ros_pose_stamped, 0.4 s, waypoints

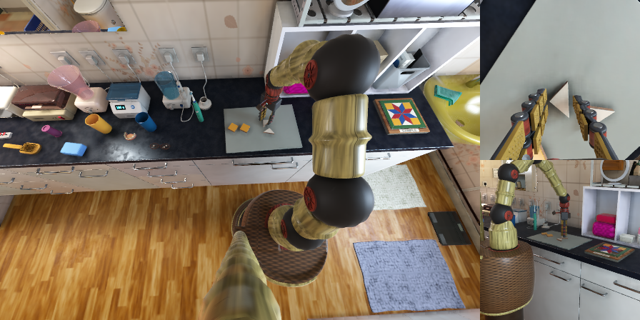R 590 98 43, 0 0 -100, -63 -77 0, 39. Camera 34 198 812, 36 3 -93, 9 -100 0
pose: {position: {x: 0.5902, y: 0.0984, z: 0.0433}, orientation: {x: -0.941, y: 0.337, z: 0.000, w: 0.001}}
gripper: {position: 0.0395}

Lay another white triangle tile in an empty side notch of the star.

pose: {position: {x: 0.5895, y: 0.0981, z: 0.0355}, orientation: {x: -0.941, y: 0.337, z: 0.000, w: 0.001}}
